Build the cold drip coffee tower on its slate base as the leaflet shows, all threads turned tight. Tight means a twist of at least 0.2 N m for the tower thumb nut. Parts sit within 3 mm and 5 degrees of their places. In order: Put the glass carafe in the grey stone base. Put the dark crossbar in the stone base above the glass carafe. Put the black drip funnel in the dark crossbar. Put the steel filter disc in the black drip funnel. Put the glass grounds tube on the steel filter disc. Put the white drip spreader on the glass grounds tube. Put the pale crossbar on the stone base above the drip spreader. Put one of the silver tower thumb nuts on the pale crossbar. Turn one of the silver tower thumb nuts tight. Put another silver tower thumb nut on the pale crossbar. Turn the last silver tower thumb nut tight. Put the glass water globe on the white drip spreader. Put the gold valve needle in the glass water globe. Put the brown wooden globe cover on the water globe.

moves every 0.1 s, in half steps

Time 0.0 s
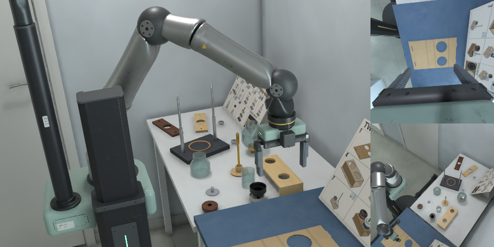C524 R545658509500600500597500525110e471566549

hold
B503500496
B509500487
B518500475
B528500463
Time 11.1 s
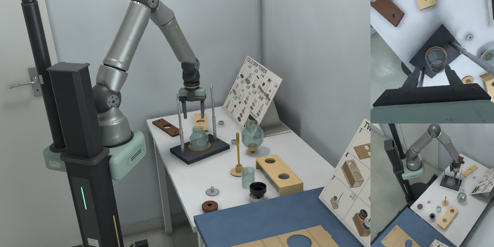C524 R486702706499600490599500486072e452569674

R445510584496470502500
R447526588494470502500
R449536586494472500500
R451544584496472500500
R453548582498472500500
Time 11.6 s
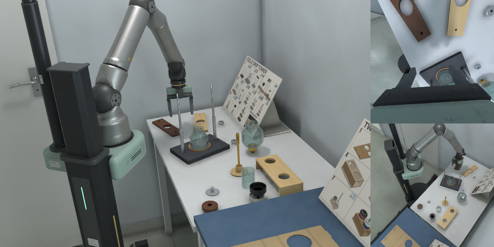C524 R472709730502599485599500514084e448578691

R455550581496472500500
R453550580496474498500
R453550580498474498500
R453550580498472498500
R457548579496474498500
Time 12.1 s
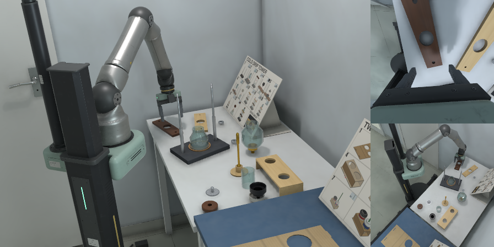C524 R459723753507598483592500539084e442594709

R460546573496476498500
R472540550500484500500
R486532525500492500500
R497518508
hold
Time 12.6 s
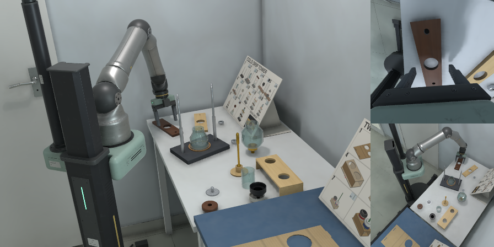C524 R453733764510598481586501551084e438606717

R500500498502500500500
hold
R500500500
R500502500
R496512502500498500500
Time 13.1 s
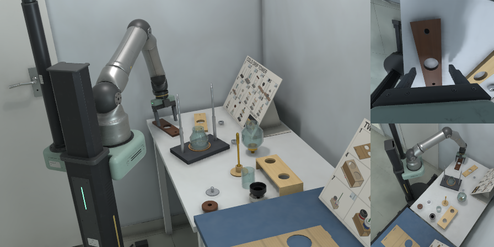C524 R453733764510598482586500551084e439606717

R494524502
R496528500500498500500
R500526500
R500516500
hold
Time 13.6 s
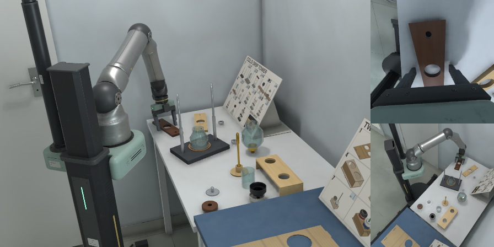C524 R452739764510598482585500552084e438611719

hold
R500500500500500500461
hold
hold
hold
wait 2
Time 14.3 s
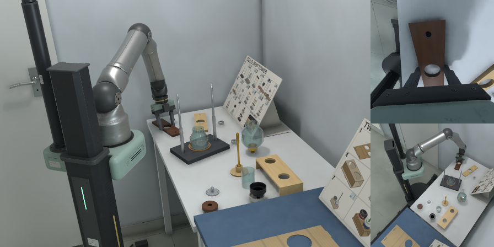C524 R452739764510598482585500552059e438611719

R502486500
R502468496500504500500
R510450481500518500500
R519436463500532500500
R526424454500542500500
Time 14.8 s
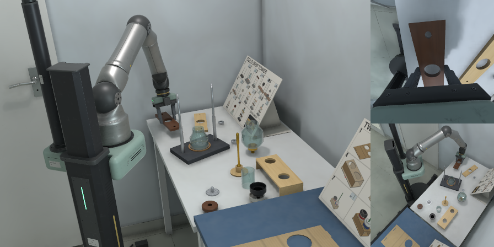C524 R455727759508598481593500536059e439601715

R526420448498548500500
R529418446498550500500
R529418446498550502500
R528418448500548502500
R528418448500548500500
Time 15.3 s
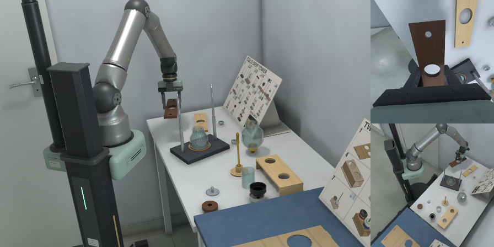C524 R463704744498598480599500490059e441582700

R528418448498550500500
R528418450498550502500
R528418450500548502500
R528418448500548500500
R528420448498548500500
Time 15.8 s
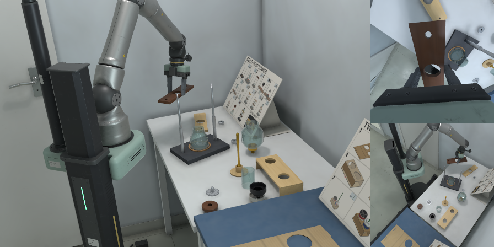C524 R470681730489598484583501445059e439568682

R530420448498548500500
R535426445500546502500
R539432439500540502500
R548446434498532500500
R552462428498524500500
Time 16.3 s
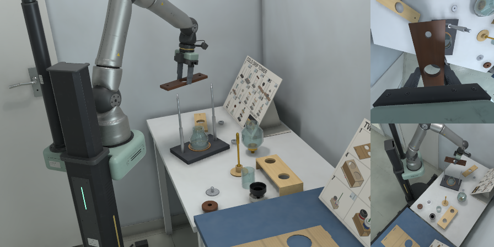C524 R481663713483598489557500418059e436559667

R556478426500514500500
R554490430
R538506453
R520516478
R507512493
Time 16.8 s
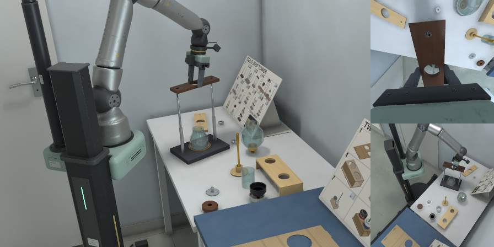C524 R491663699482598489554501416059e438558662

R500504498
hold
hold
R496508500500502500500
R494518498
R496526500
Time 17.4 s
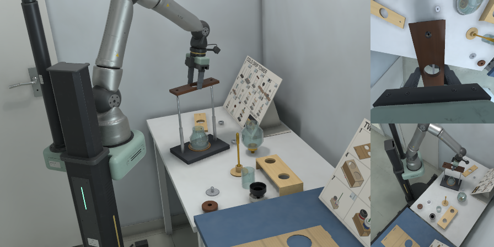C524 R491666699482598489553500415059e439558662

R500530500
R500530500
R500530500
R500536500
R500546500
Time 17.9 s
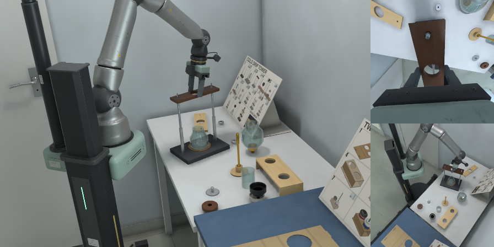C524 R490675699482598489553501415059e442561666

R500558500
R500568500
R500572500
R500570500
R500568500
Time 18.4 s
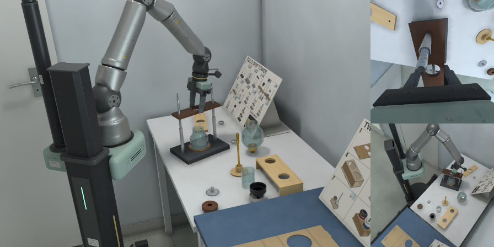C524 R490693699482598489553501415059e450568673

R500562500
R500546500
R500528500
R498512500
hold
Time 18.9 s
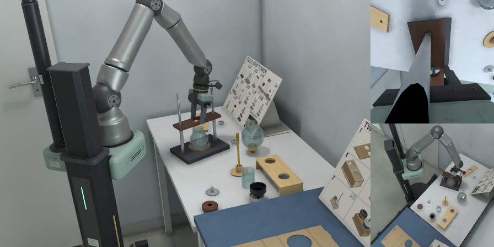C524 R490704699482598490553501415059e456573678

R500500500
hold
R500500500500500500515
hold
hold
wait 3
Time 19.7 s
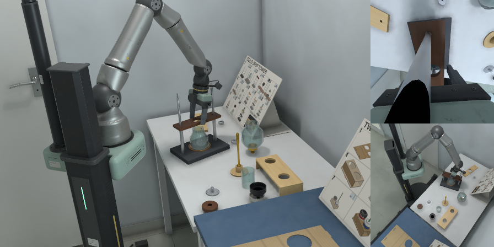C524 R490704699482598490553501415074e456573678

R500486500
R502470496500502500500
R506464478500506500500
R510466457500510498508
R518478431502514496500
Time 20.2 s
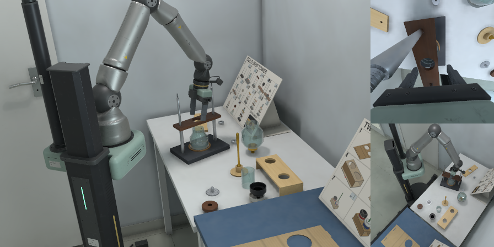C524 R492697694483598490549500413074e453569673

R523494412502518496500
R524500404502520496500
R524500402502522494500
R524500402500522494500
R526502402500522496500
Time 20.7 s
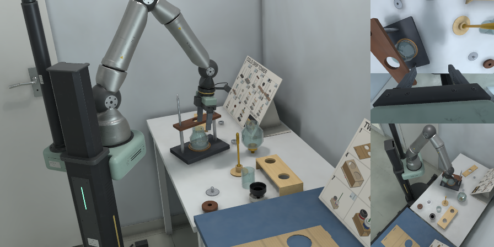C524 R498697668486599496531500405082e455565660

R526502404500520496500
R530504404500520494500
R536510409500522494500
R542518409500522496500
R547524414500520496500
